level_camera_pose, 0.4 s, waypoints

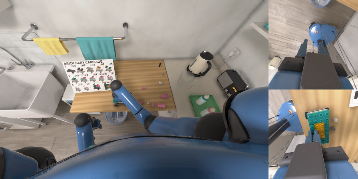R -117 740 339, 0 100 0, -3 0 100, 9. L -271 742 123, 0 100 0, 98 0 17, 40. Base. Head -10 59. Camera 833, 0 86 51, 100 0 0
R471685335500600500497500600009 L432686281500600500598500517040 B500500500 E500500

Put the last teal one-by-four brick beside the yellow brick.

R471685335500600500497500600024 E499500
